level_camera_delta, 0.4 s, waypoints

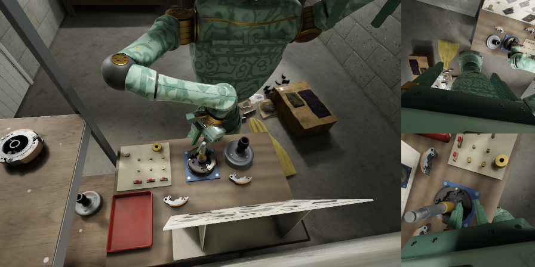R 23 603 354, -33 91 -26, -62 -1 78, 26. L 365 205 461, 0 100 -3, -99 -1 -14, 110. Base. Camera 1527, 5 83 56, 100 -6 0

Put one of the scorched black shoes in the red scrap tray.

R500525497499501499500 L500500500 B500500500
